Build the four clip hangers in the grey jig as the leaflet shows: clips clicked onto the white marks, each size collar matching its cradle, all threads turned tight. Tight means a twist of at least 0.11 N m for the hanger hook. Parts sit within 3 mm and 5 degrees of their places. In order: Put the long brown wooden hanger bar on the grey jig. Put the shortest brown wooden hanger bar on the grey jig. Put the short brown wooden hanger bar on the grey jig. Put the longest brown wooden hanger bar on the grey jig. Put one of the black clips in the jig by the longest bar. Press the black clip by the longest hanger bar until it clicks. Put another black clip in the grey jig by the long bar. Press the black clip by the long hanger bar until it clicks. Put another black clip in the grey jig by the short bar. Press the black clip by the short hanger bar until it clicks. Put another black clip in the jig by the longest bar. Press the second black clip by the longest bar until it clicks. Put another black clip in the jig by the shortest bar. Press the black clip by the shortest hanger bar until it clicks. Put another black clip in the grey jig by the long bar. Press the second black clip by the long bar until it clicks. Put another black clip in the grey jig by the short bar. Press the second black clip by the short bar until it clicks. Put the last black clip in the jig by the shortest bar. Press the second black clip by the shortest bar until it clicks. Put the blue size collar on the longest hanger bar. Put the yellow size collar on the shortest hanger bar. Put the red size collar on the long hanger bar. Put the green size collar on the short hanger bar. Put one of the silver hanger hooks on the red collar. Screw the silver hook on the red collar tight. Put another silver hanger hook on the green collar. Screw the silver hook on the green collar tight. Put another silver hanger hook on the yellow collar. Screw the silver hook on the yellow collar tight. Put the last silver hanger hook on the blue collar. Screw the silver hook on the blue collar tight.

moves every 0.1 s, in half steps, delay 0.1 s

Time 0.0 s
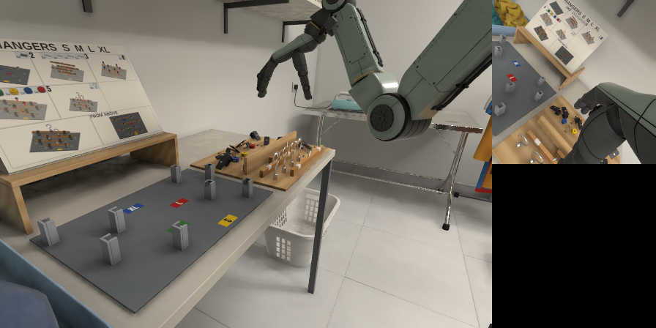C521 R530523457500600500405500530115t519487648i527625649m505626650r484626645e584529399

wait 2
Ri501500500m501500500r500488501
Ri502500500m502500500r500451492
Ri503500500m502500500r502430465
Rm502500500r503442438
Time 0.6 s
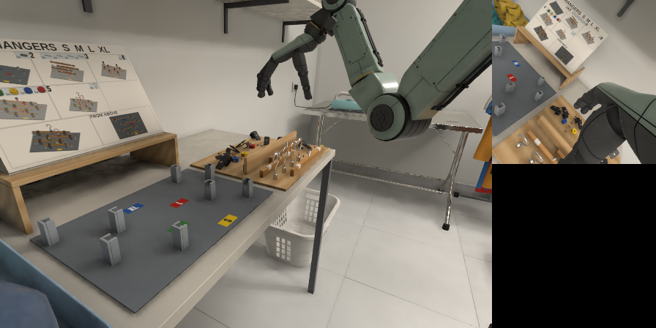C521 R530523457500600500405500530115t519487648i529625649m507626650r483590642e584529399

Rr503474446
hold
hold
R503504503i500499500
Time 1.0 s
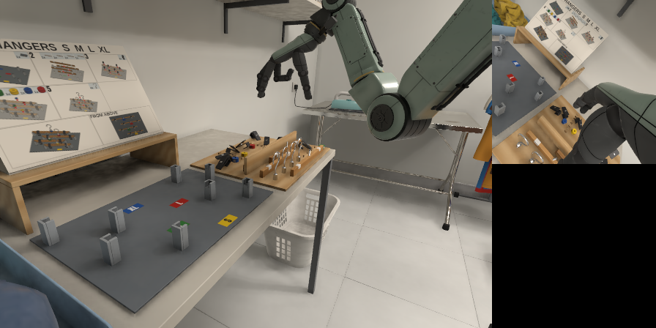C521 R530523457500600500405500530115t519487647i530625649m508626650r486548581e584529399

R517520518500504500500t500504501i500494501m500496500
R535540534500508500500t500507501i500491501m500493500
R551558550500510500500t500509501i500489500m500490500
R560568561500512500500t500510500i500490500m500490500
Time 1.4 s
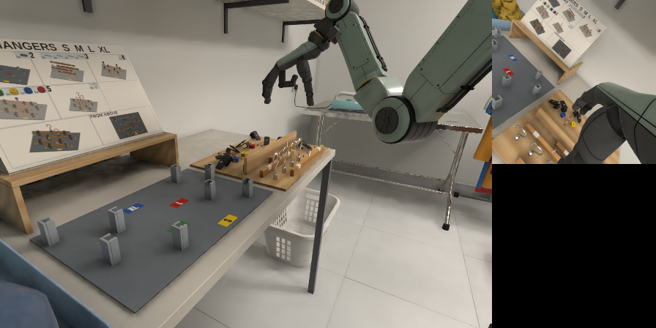C521 R535530462500600500406500533107t520493649i530617650m508620650r486548580e587530398

R565574565500514500500t500510500i500490500m500489500
R565574567502514501500t500511500i500490500m500489500
R565574565502514501500t500510500i500489500m500489500
R565574565503514499500t500511500i500490500m500490500
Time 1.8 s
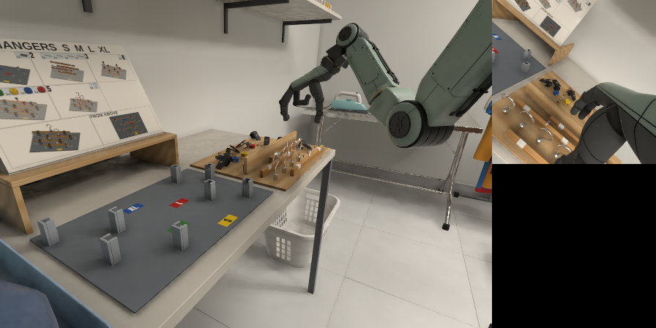C521 R550546476500600499410500543080t520506649i530603650m508606650r486548580e595532396

R565574565503514499500t500511500i500490500m500490500
R560572561503512499500t500510500i500489500m500489500
R543564543503508499500t500510500i500489500m500489500
R524552524502506501500t500509500i500489500m500489500
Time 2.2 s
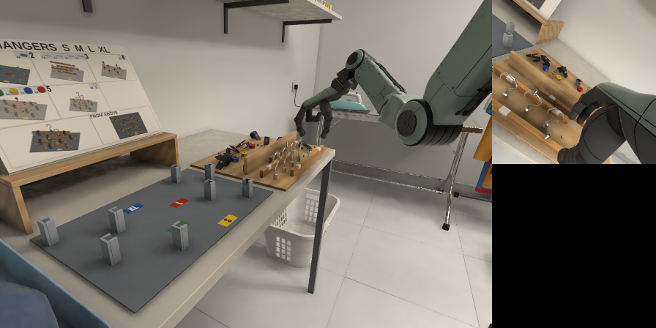C521 R563562489500600499414501551053t520519649i530589650m508592650r486548580e601532398

R509528511t500509500i500494500m500489500
Rt500510500i500494500m500495500
R500500500503500499500t500509500m500495500
Rt500504500m500497500
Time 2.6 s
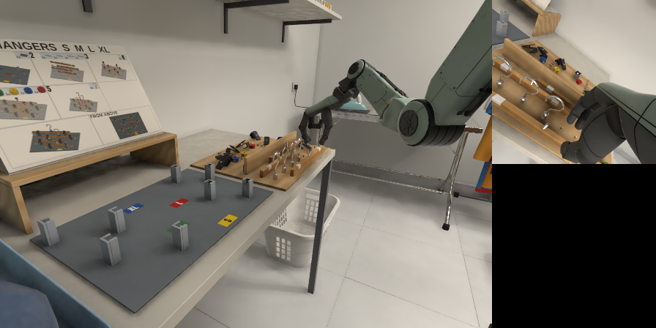C521 R565567492500600499415500553031t520531649i530579650m508581650r486548580e602532398

Ri500498500m500499500
R500508500t500505499i500497499m500497499r500501498
R501530498t500501500i501500500m500499500r500501499
R501546498503498499500
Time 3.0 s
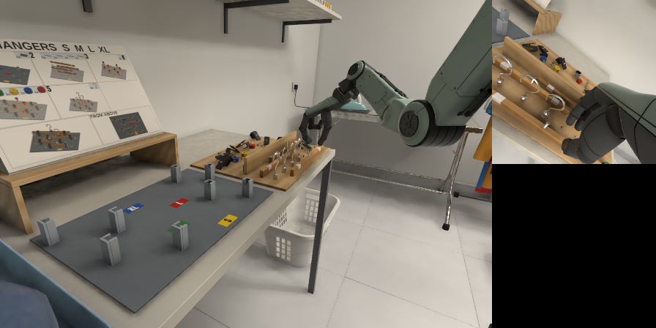C521 R565569492500600500415500552023t520536648i530576650m508578650r486549579e602532397

R500548500
R500540500
R500532500
R500522500
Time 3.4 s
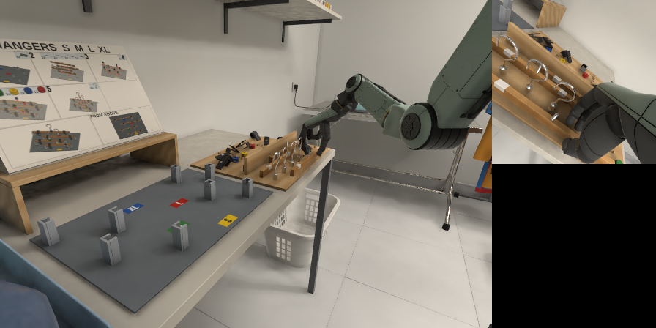C521 R566579492501600501414500552024t520535649i531577650m508578650r486549579e602533395

R500512500
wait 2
Rt500502500i499498500m500498500
Rt500505500i500494500m500495500
Rt500505500i500494500m500495500
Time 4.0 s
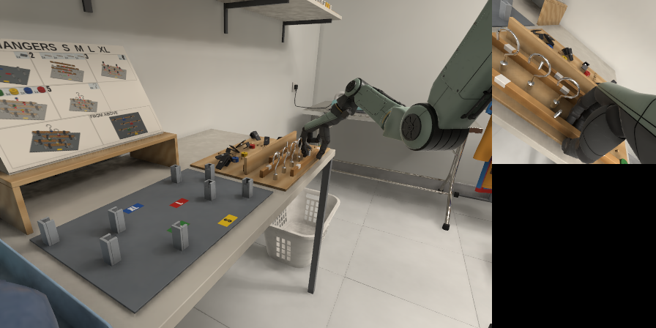C521 R566581492501600501414500552023t520535649i531577650m508577650r486549579e602533395

Rt500505500i500494500m500495500
Rt500505500i500494500m500495500
Rt500505500i500494500m500495500
Rt499500500i500499500m500494500
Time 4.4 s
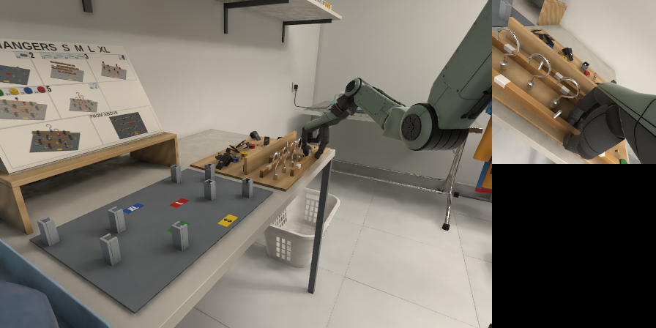C521 R565581492501600501414500552011t520541649i531570651m508571650r486549579e602533395

Rt500505498i499496498m500498498
Rt501515495i498492497m500495497r500500498
Rt502524492i498488496m499492495r500500496
R500498500t502525491i497487495m499490495
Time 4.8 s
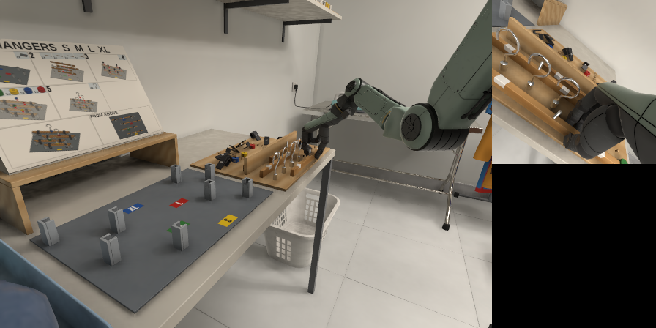C521 R566581492501600501414500552007t520542649i531568650m508569650r486549578e602533395

R500486500r500500497
R500470500m500489495r500500497
R500452500t503523491i498487495r500501497
R501442498r500501497
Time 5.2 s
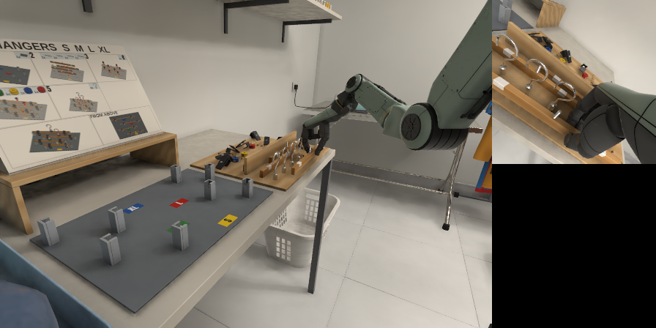C521 R566577492501600501414500552006t519543649i530568650m508569649r486549574e602533395

R500458500r500501497
R500484500
Rr500501497
hold
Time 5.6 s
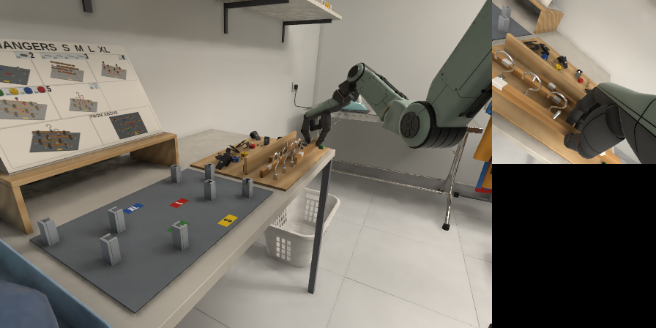C521 R566570492501600501414500552006t520543648i531568650m509569650r486550570e602532396

R498496499
R495470496
R492438493
R488408492
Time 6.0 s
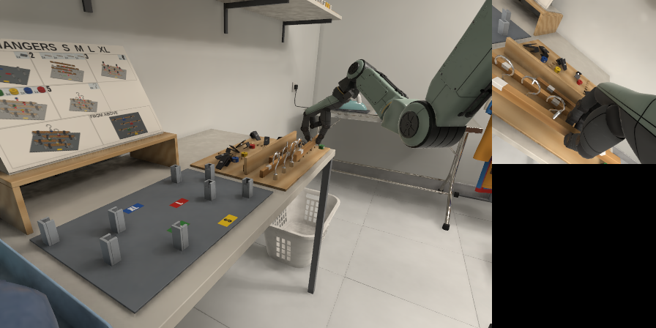C521 R565565491501600501414500552006t520543648i531568650m509569650r486551568e602532397

R485388489
R479380487
R474382483
R457398470
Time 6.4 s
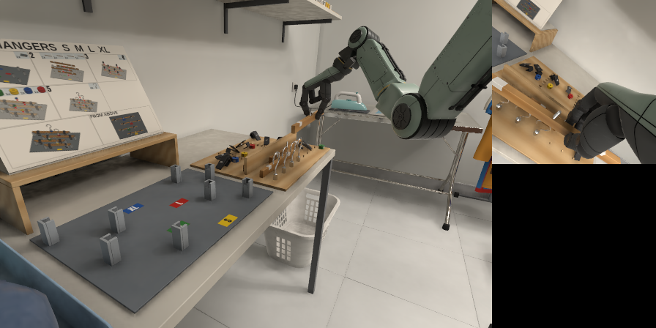C521 R561541489501600502414500552006t520543648i531568650m509569650r486551568e600529402

R435416452
R416448440
R404474432497500501500
R399492428
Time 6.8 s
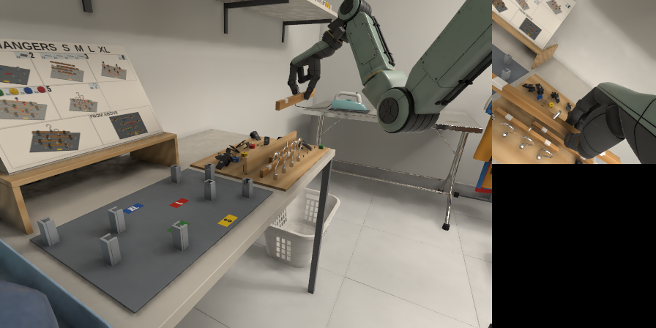C521 R546526478501600501415500552006t520543648i531568650m509569650r486551568e592526405

R401498429
R401500429499500502500t504523491r500501499
R401498429
R402500427499502502500
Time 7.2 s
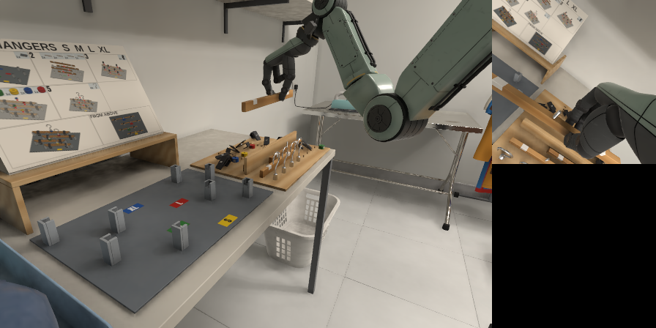C521 R524525462500600501415499552006t520543648i531568650m509569650r486552568e582529397

R402500427
R401498429499500504500
R401498429
R403500429
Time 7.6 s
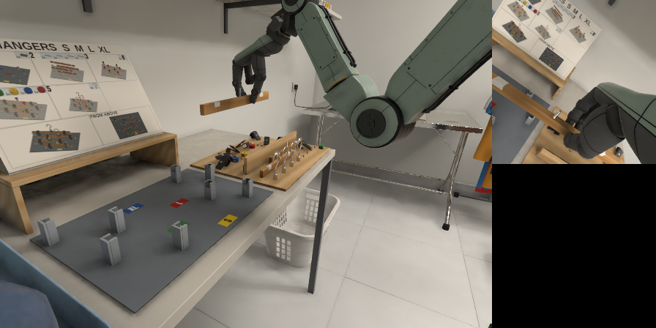C521 R501525446499600501415499553006t520543648i531568650m509569650r486552567e572529390

R403500429499500502500
R401502429
R403510429499502502500
R411536436
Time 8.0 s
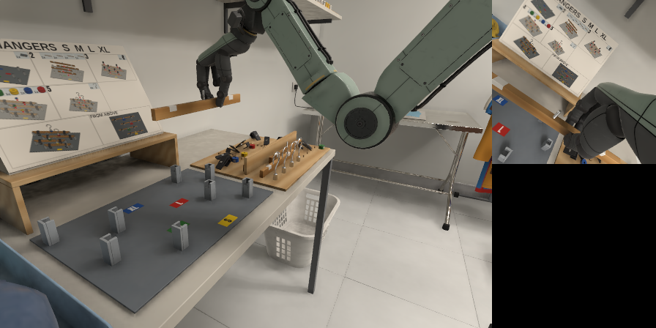C521 R479526431499600500415499553006t520543648i531568650m509569650r486552567e561527383

R425564445
R446590460
R466610475
R480614483
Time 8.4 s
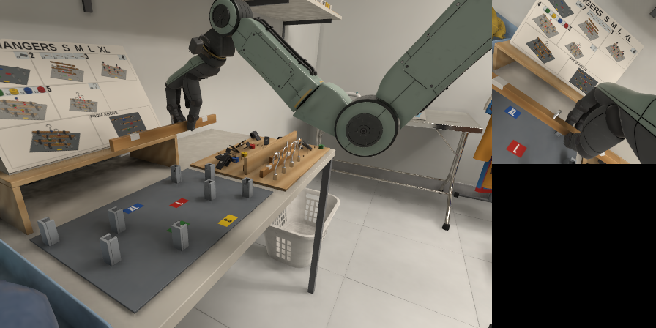C521 R464542420499600500416499554006t520543648i531568650m509569650r486552567e557528374

R487608489
R492590493
R499568497
R502540501
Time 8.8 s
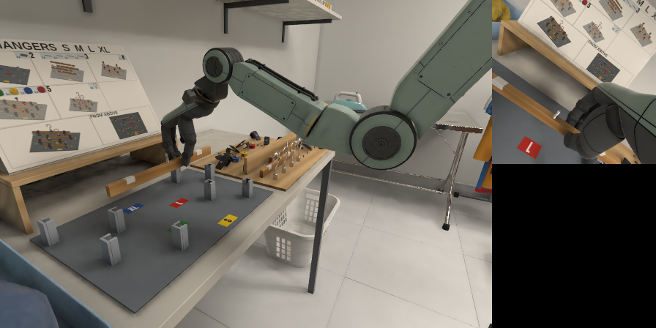C521 R461563417499600500416499554006t520543648i531568650m509569650r486552567e563532370

hold
R503500503499500502500
R502500501499500502500
hold
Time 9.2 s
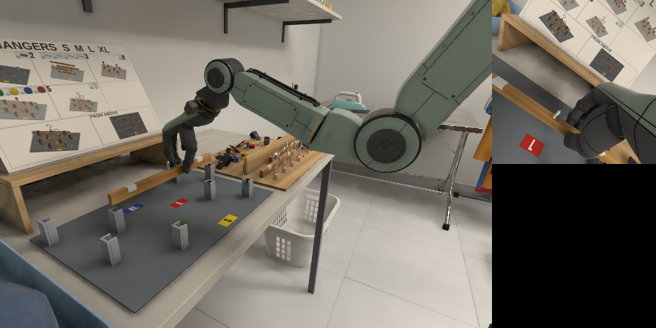C521 R461566417498600500416498554006t520543648i531568650m509569650r486552567e565533369

hold
R502502501
R501504503
R501506503
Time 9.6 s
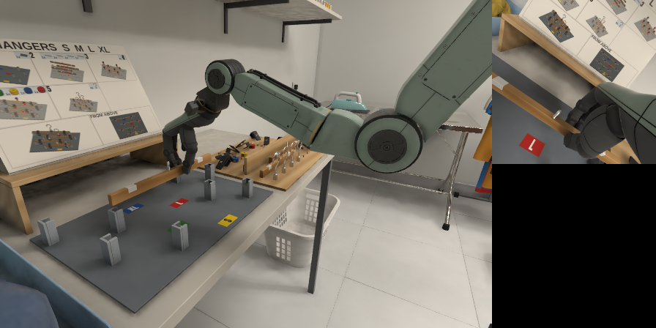C521 R461567417498600500416498554006t520543648i531568650m509569650r486552567e565534369

R502504501501498503500
R502506501
R502506501
R500506500
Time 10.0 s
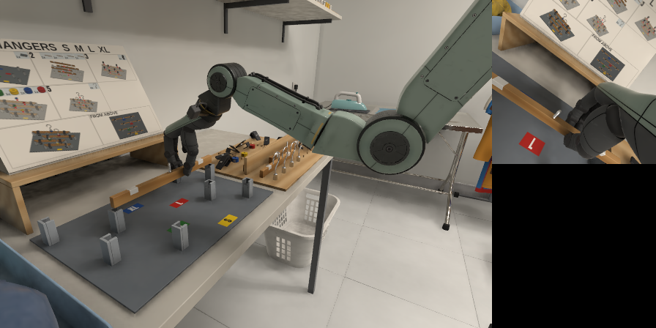C521 R462568418497600500415497553006t520543648i531568650m509569650r486552567e566534368

R500508500
R500512500
R500514500
R500516500
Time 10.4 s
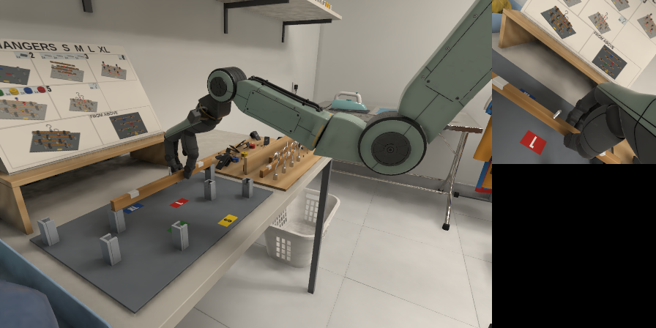C521 R462571418497600500415497553006t520543648i531568650m509569650r486552567e567534368

R500518500
Rt505523492m498489495
R502502501
hold
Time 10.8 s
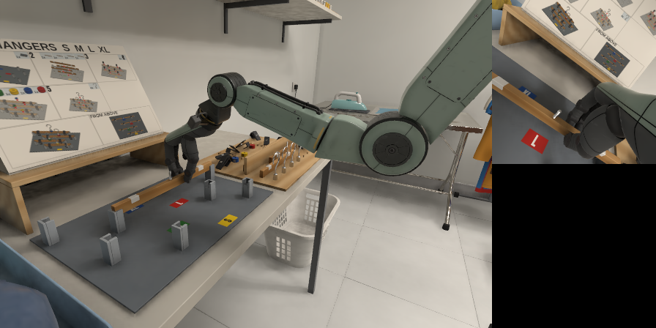C521 R462573418497600501415497553006t520543648i531568650m508569650r486552567e567535368

hold
R500504500t504519493i498490496m500492496
Rt501507498i499496499m500497499
R500502500t500499500i500501500m500501500
hold
Ri500501500m500501500
Rt500499500i500501500
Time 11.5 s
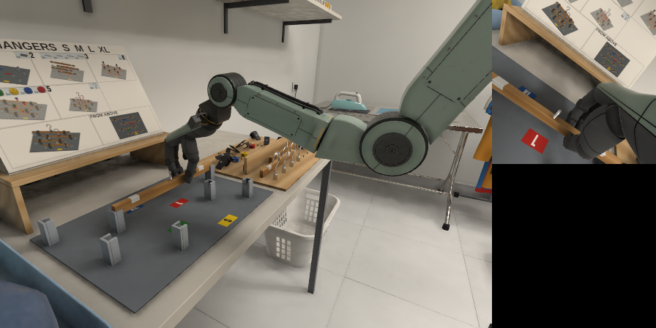C521 R462573418497600500415497553010t520541649i532570651m508570650r486552567e567535368

Rt500498500i500503500m500503500
Rt500494500i500507500m500507500r500499503
Rt500491500i499510500m500509500r500499506
Rt500490500i499511500m500510500r500499506
Rt500489500i500510499m500510500r500499506
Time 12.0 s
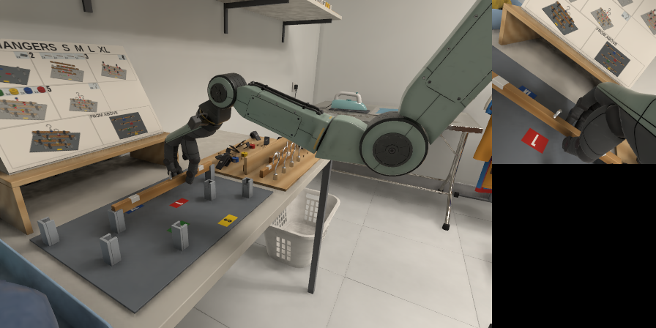C521 R462573418497600500415497553023t520535649i531577651m508577650r486551570e567535368

Rt500489500i500510499m500511500r500499505
Rt500490500i500510500m500510500r500498505
Rt500494500
hold
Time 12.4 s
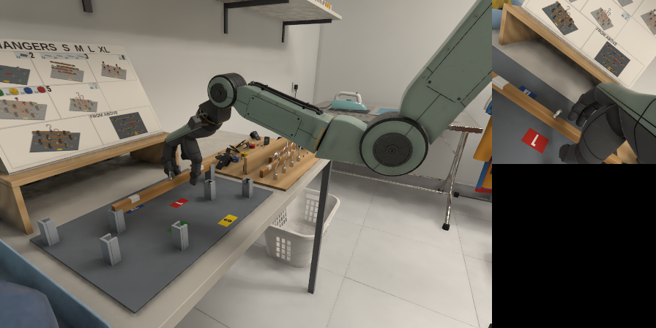C521 R462573418497600500415497553049t520522649i531590650m508590650r486549578e567535368

hold
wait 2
R500498500r500500501
hold
R500494500
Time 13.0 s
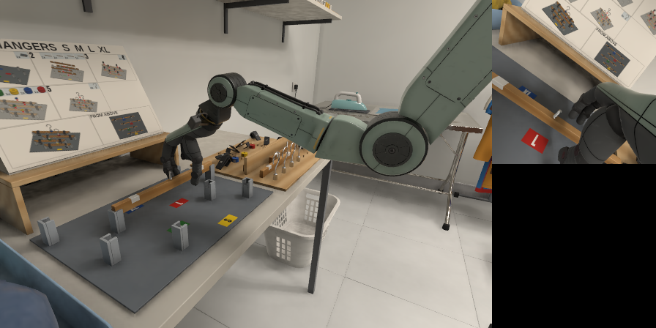C521 R462573418497600500415497553055t519519649i531593650m508593650r486548580e567535368

R502468501
R505438504
R525424527501502498500
R548428555503506497500
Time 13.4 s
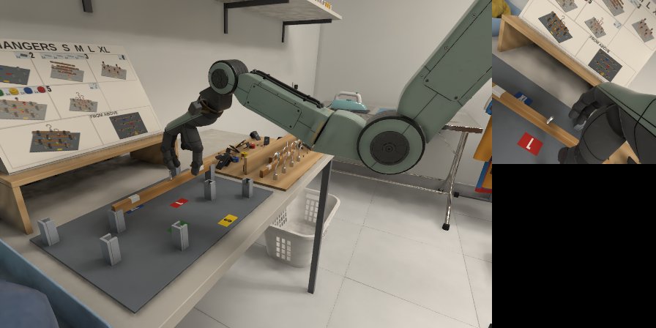C521 R463564419496600501415497553055t520519649i531593650m508593650r486548580e566534369

R567454578506514495500
R579484588508522494500
R582500591509526492500
R580502591511528491500
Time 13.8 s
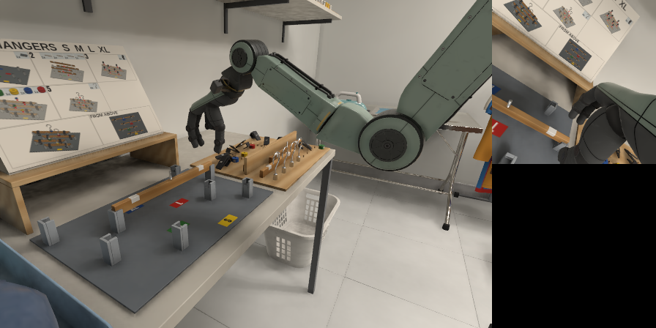C521 R478556436500600506422496563055t520519649i531593650m508593650r486548580e569534373

R582502591513528492500
R582502591515528492500
R582502593514528494500
R582502593514526494500
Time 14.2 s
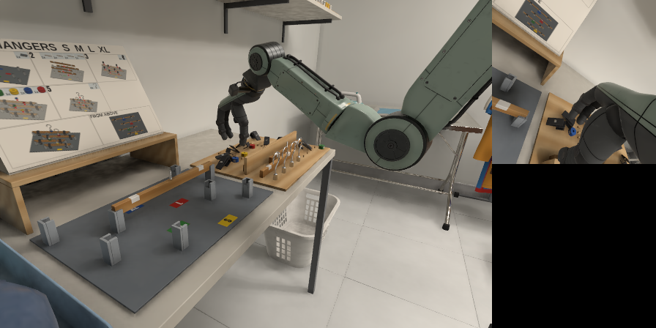C521 R496556456507599514437493577055t520519649i531593650m508593650r486548580e574535376

R580510591514524496500
R578522586514522496500
R562534568509514497500
R542538547
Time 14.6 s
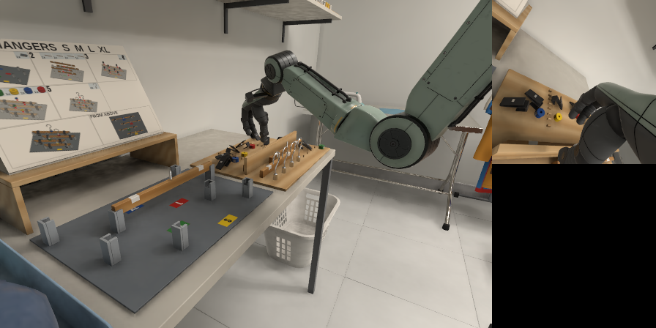C521 R514559475512597521451488586055t520519649i531593650m508593650r486548580e579536379

R522526524
hold
hold
hold
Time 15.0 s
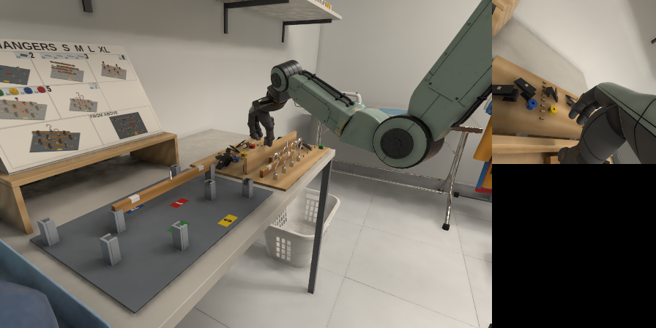C521 R518563480513597522451487586055t520519649i531593650m508593650r486548580e581536380

R500502500
hold
R500502500e503488497
Re504476493
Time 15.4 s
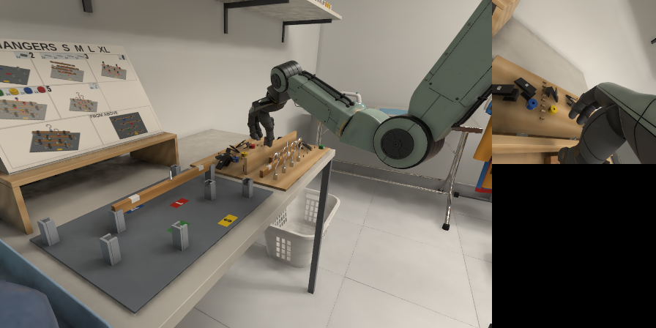C521 R518564480513597522451487586055t520519649i531593650m508593650r486548580e581536380

Re506470494
Re504472493
R500498500e504476495
Re503484497
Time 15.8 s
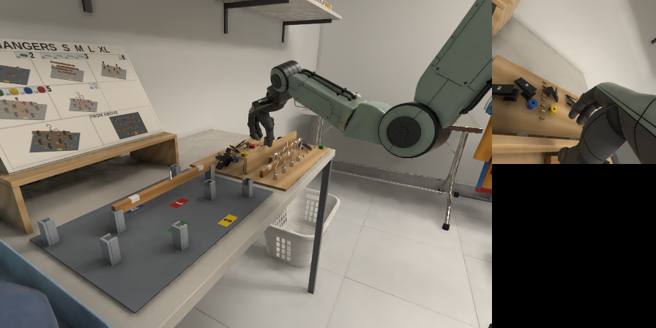C521 R518564480513597522451487586055t520519649i531593650m508593650r486548580e582530378

hold
hold
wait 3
R501498503
R501498503500502500500
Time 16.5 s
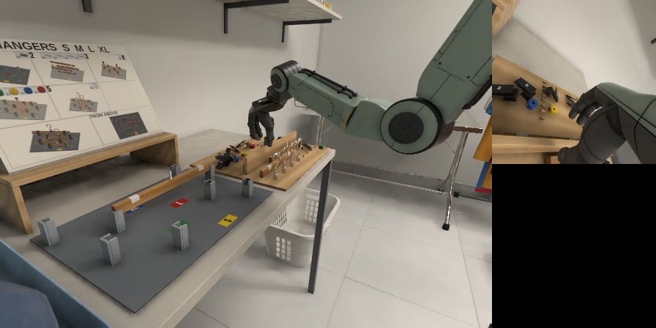C521 R518564480513597522451487586055t520519649i531593650m508593650r486548580e582528378

R500498500
hold
hold
R513472506500502500500t500502500i500498500m500498500
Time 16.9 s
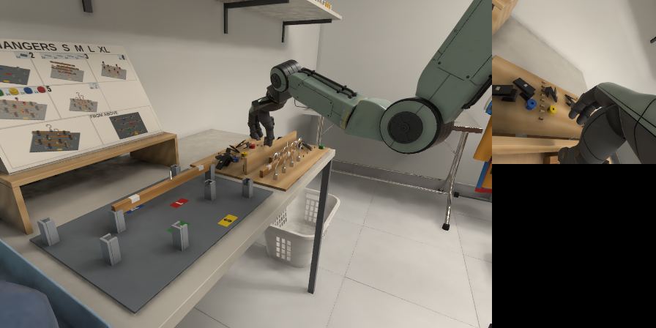C521 R518563480513597522452487587055t520519649i531593650m508593650r486548580e582528378

R526446517496508499500t500506500i500494500m500495500
R545442531490526497500t500509500i500491500m500492500
R559458540483546493500t500510500i500490500m500490500
R560478542480554490500t500510500i500494500m500489500
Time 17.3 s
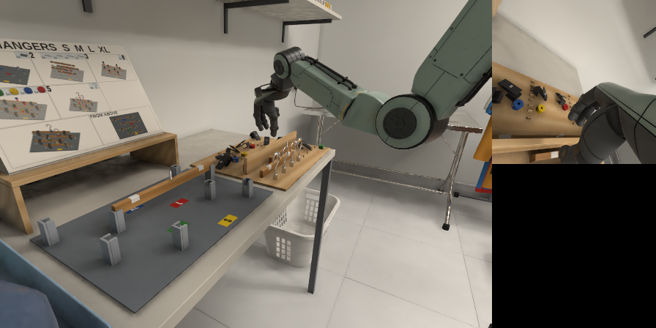C521 R524555483516597518460490591045t520524649i531587650m508588650r486548580e581527382

R556490541481556486500t500503500i500494500m500495500
R557498539483556482500t500503500i500496500m500496500
R557502537485554481500t500502499i500497499r500500499
R559518538490548480500t500510498i499495499m500495499r500500497
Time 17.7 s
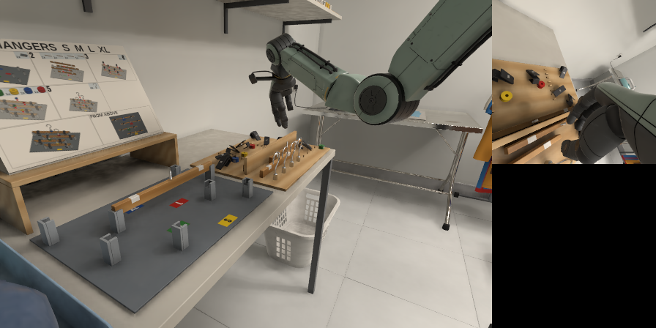C521 R537552491527596495501506600028t520532649i531579650m508579650r486548580e573517396

R557536537492538481500t500502500i500499500m501500500r501500500
R542548526495522488500t500503499i500498499m500498499r501500500
R519552512t500497501i501502500m500502500r500500502
R508534502
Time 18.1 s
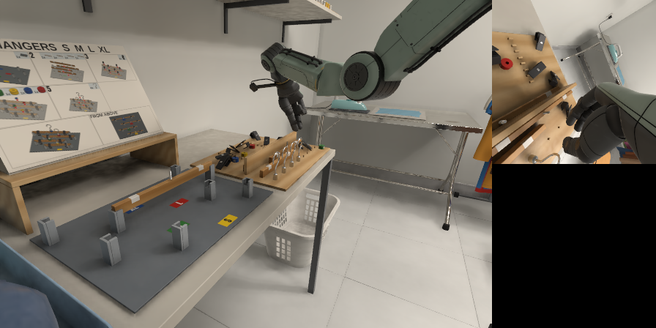C521 R549558498535591479529511595020t520537648i530576649m508576649r487548579e570508407

Ri500502501
hold
hold
R499526502
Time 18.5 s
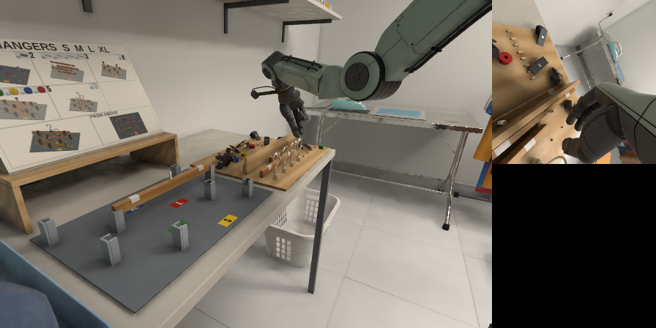C521 R550563498535591479530510595024t520535649i531578650m508578649r487548580e570509407

R499550504
R499554502
R499548502
R500540500
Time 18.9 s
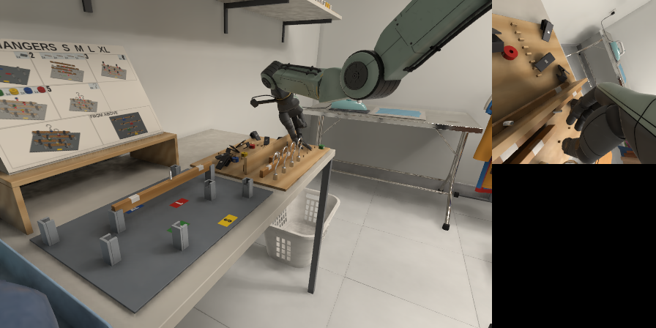C521 R550571499535591479530510595024t520535649i531578650m508578649r487548580e570508408

R501532498
R497524495
R492516491
R490508484
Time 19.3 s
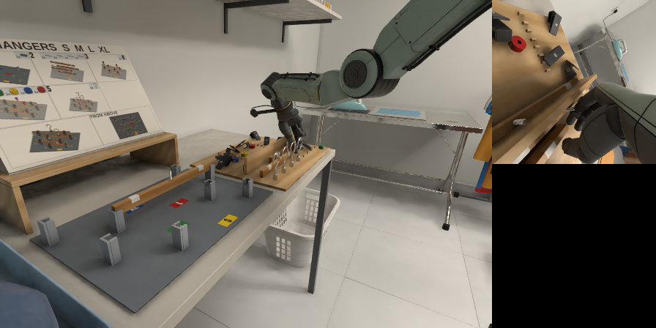C521 R550579498535591479530510595024t520535649i531578650m508578649r487548580e569507408

R488502477
R487500475
R485500474
R483500474i500499500
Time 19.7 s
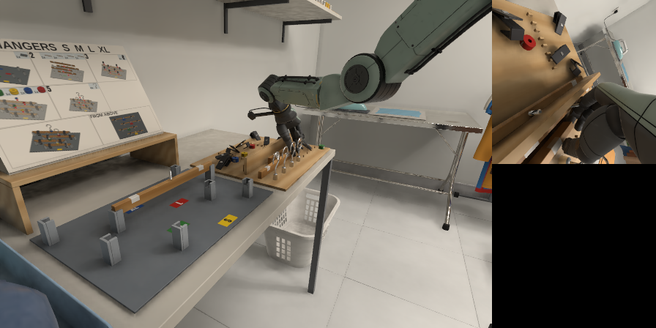C521 R547580494535591480530510595024t520535649i531578650m508578649r487548580e569510405

R483500474
R485500474
R485500474
R485500474
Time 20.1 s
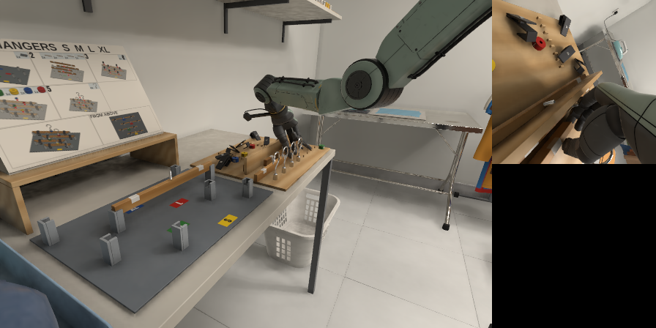C521 R544580489535591480530510595024t520535649i531578650m508578649r487548580e569513401

R485500474
R485500474
R487498475
R492490485
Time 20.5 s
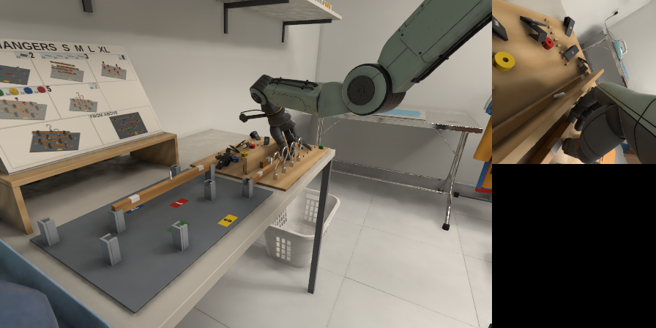C521 R540580483535591480530510595024t520535649i531578650m508578649r487548580e568515397

R498474499
R501448504
R501430503
R500428500
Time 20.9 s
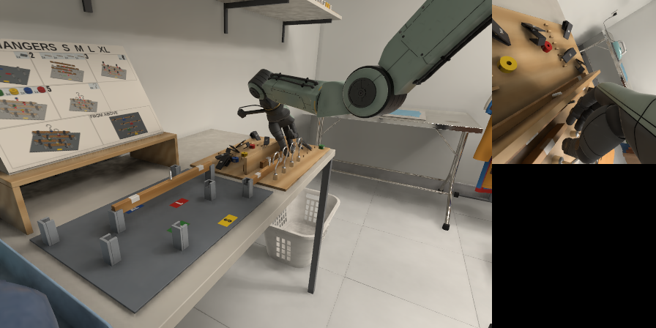C521 R539573482535591480529510595024t520535649i531577650m508578649r487548580e568516396

R501440498
R500466500
hold
R500498500
